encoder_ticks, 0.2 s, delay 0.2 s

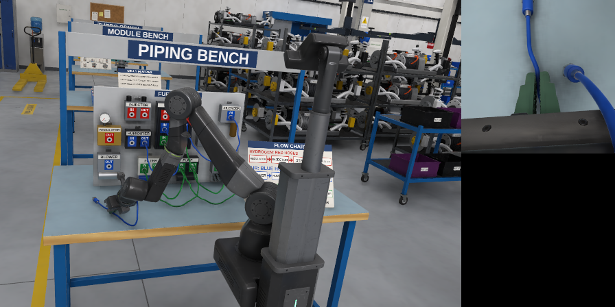R joints -53 54 101 -128 28 154, 460 463 19, 67 27 -68, 37 -93 0, 4. Torso joints 489. Base. Camera -1044 588 753, 89 -35 -30, -34 -94 11
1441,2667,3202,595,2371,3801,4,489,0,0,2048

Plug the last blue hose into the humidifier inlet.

1412,2656,3140,945,2299,3558,0,489,0,0,2048
